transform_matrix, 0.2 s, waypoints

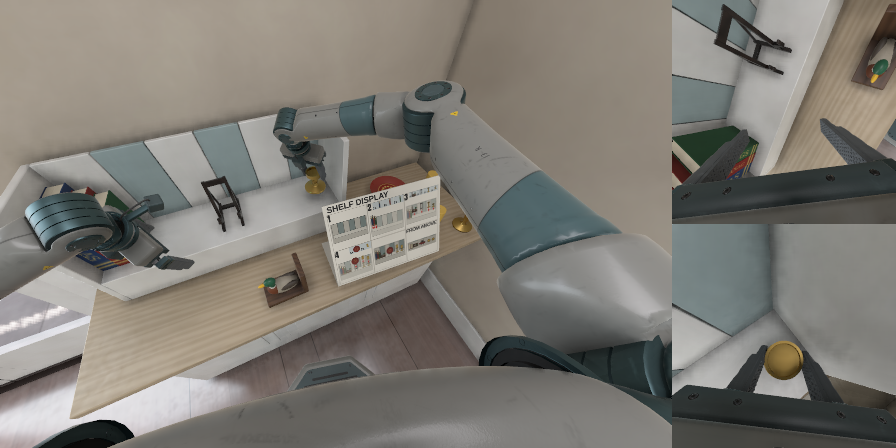R 777 -45 986, 35 -22 -91, -52 -85 1, 60. L 504 362 1031, 42 11 -90, -64 -66 -39, 128. Base. Camera 131 -10 1523, 60 -11 -79, -17 -99 0
right matrix: 0.780 -0.519 0.350 0.777 -0.469 -0.855 -0.222 -0.045 0.414 0.009 -0.910 0.986; gripper: 0.060
left matrix: 0.640 -0.641 0.423 0.504 -0.740 -0.663 0.114 0.362 0.208 -0.386 -0.899 1.031; gripper: 0.128
base: 0.000 0.000 0.000

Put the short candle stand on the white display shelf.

right matrix: 0.778 -0.515 0.358 0.789 -0.467 -0.857 -0.219 -0.045 0.420 0.004 -0.908 0.973; gripper: 0.049
left matrix: 0.640 -0.641 0.423 0.503 -0.740 -0.663 0.114 0.362 0.208 -0.386 -0.899 1.031
